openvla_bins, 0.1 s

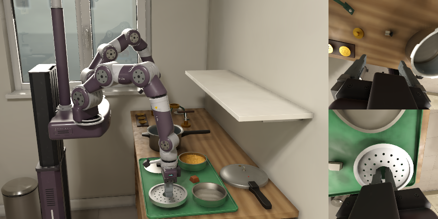R 18 338 1278, 0 96 29, 15 29 -94, 14. L -61 7 1963, 0 96 29, 18 29 -94, 94. Base. Camera 1601, 0 -96 -29

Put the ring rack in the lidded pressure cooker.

128 116 141 128 128 128 46 128 128 128 128 128 128 255 128 128 128
